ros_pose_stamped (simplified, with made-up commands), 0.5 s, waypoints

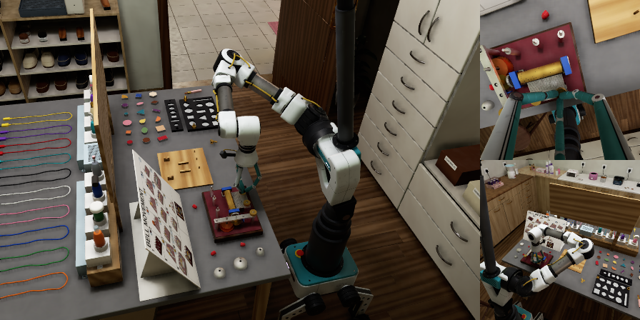R 391 -71 76, 0 2 -100, -72 -69 -1, 4, tips 0 -11 198, 3 3 196, -9 5 198. Base. Camera 758 982 1228, -23 -71 -67, -96 26 6
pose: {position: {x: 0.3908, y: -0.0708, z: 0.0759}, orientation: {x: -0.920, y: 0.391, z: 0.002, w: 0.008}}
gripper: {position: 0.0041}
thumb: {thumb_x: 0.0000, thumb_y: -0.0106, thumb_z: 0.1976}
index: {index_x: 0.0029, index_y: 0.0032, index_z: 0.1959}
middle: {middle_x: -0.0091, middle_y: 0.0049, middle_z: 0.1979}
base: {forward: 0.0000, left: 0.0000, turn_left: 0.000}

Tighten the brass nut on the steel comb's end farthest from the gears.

pose: {position: {x: 0.3910, y: -0.0708, z: 0.0763}, orientation: {x: -0.920, y: 0.391, z: 0.003, w: 0.008}}
gripper: {position: 0.0000}
thumb: {thumb_x: 0.0000, thumb_y: 0.0009, thumb_z: 0.1937}
index: {index_x: -0.0080, index_y: -0.0042, index_z: 0.1910}
middle: {middle_x: 0.0078, middle_y: -0.0049, middle_z: 0.1911}
